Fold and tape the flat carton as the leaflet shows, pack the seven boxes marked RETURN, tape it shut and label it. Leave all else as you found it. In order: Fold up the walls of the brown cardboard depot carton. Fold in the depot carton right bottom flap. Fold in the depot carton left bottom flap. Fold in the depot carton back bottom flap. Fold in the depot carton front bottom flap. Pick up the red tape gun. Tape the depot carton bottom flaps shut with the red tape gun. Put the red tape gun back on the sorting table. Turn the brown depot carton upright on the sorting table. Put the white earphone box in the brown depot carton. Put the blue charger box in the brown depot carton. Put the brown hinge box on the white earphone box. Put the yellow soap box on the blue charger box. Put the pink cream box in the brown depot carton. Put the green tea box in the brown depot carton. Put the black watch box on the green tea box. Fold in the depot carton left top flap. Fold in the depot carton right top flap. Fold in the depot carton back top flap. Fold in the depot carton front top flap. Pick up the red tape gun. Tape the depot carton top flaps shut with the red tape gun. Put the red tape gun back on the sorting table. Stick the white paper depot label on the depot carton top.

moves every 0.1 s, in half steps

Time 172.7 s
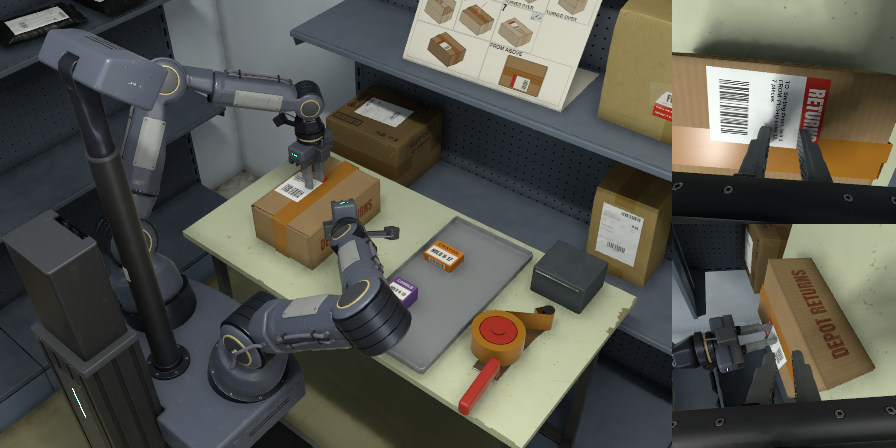C541 R488761559488542590506591458016e501705435 L472777607499600500564501577028e399695594

hold
hold
hold
L499496499
L493484504
L466480525
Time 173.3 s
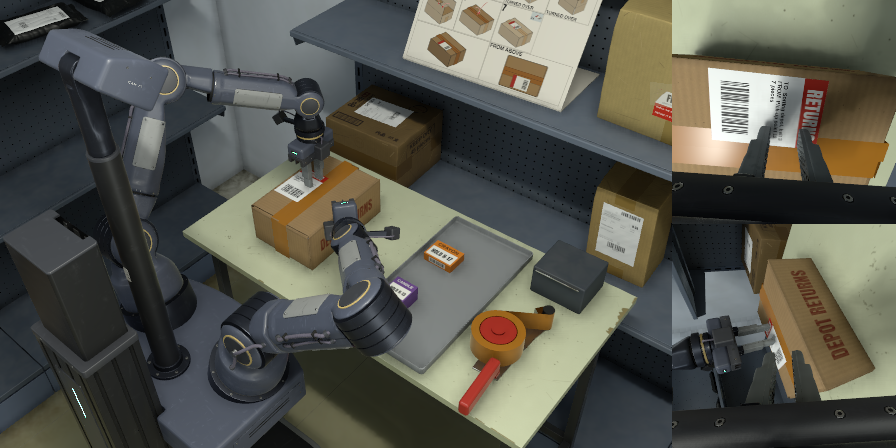C541 R488761559488542590506591458016e501705435 L471776608499600500564501577028e399694594

L442486546
L449502539
L475514520
L490520506500502500500
L497520500
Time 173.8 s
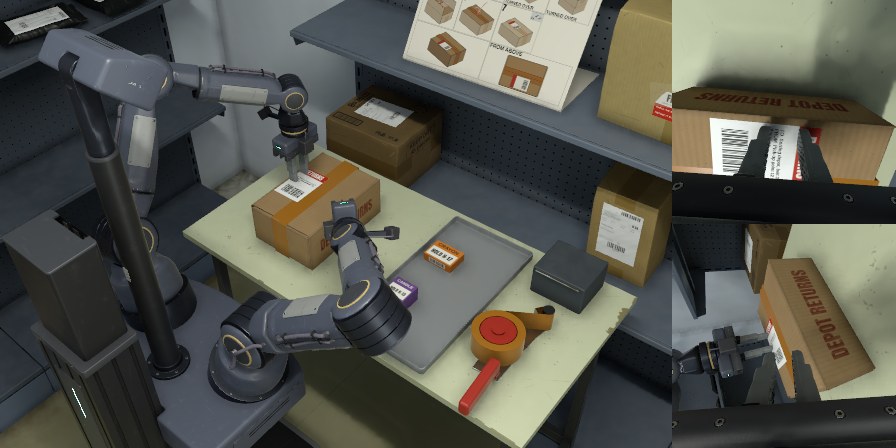C541 R488761559488542590506591458016e501705435 L463777615500600500565500576028e392693595

hold
L499514499
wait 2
L497498500
L495484494
L477480475
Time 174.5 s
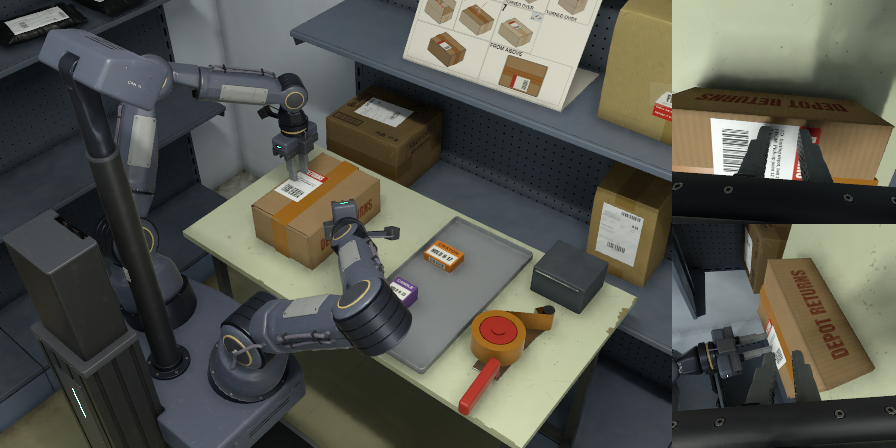C541 R488762559488542590506591458016e501705435 L462776615499600499565501576028e391693595

L463486455
L468502464
L483512481
L495520494
L499520499
